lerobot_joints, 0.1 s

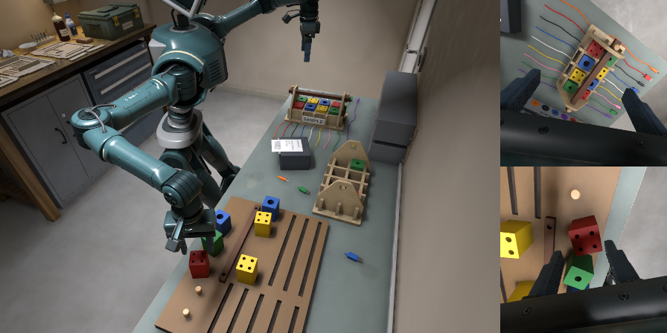R joints 86 123 -94 93 -88 82 56, 148 -666 962, 0 0 -100, -100 -8 0, 55. L joints 110 28 -87 88 -72 103 -118, 467 110 1163, 0 0 -100, 0 100 0, 110. Torso joints 425. Base. Camera 322 -1100 1599, -6 76 -65, 100 5 -3
{"right_j1.pos": 86.4, "right_j2.pos": 122.7, "right_j3.pos": -94.4, "right_j4.pos": 92.8, "right_j5.pos": -88.1, "right_j6.pos": 82.4, "right_j7.pos": 55.5, "right_grip.pos": 50, "left_j1.pos": 110.2, "left_j2.pos": 28.4, "left_j3.pos": -87.2, "left_j4.pos": 88.0, "left_j5.pos": -72.3, "left_j6.pos": 102.7, "left_j7.pos": -117.8, "left_grip.pos": 100, "t1.pos": 425.2, "forward.pos": 0.0, "left.pos": 0.0, "turn_left.pos": 0.0}

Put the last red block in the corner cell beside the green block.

{"right_j1.pos": 86.3, "right_j2.pos": 122.9, "right_j3.pos": -95.8, "right_j4.pos": 92.4, "right_j5.pos": -88.1, "right_j6.pos": 81.1, "right_j7.pos": 54.7, "right_grip.pos": 50, "left_j1.pos": 110.2, "left_j2.pos": 28.4, "left_j3.pos": -87.2, "left_j4.pos": 88.1, "left_j5.pos": -72.3, "left_j6.pos": 102.7, "left_j7.pos": -117.8, "left_grip.pos": 100, "t1.pos": 425.3, "forward.pos": -0.1, "left.pos": -0.2, "turn_left.pos": 0.0}
